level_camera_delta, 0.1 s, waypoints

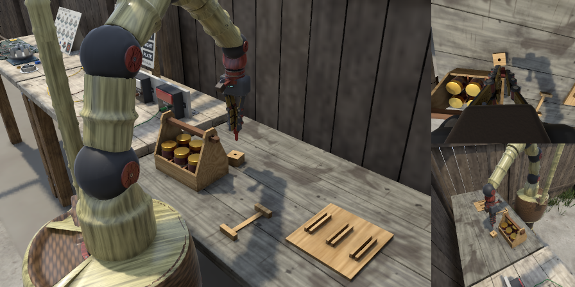R 43 601 1207, 0 100 1, 81 1 -59, 10. Camera 767, -2 49 87, 100 5 0

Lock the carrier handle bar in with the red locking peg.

R495451476499506501490
